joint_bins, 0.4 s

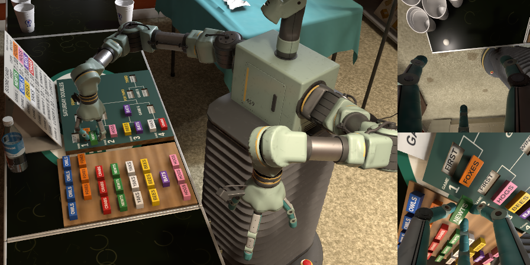R joints 73 67 -77 97 -128 107 20, 458 -422 773, -3 4 -100, -91 41 4, 27, tips 0 -25 147, 16 10 145, -17 11 145. L joints 131 50 -116 84 -108 123 -102, 496 364 1044, 0 0 -100, 0 -100 0, 142, tips 0 82 147, 71 -41 147, -71 -41 147. Torso joints 243. Base. Camera 1122 836 1928, -52 -57 -63, -76 65 5

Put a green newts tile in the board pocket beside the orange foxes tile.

131 123 124 63 141 126 69 22 128 128 128 129 128 128 127 128 129 128 128 128 128 128 128 128 255 128 128 128 128 128 128 128 128 128 128 128 128 128
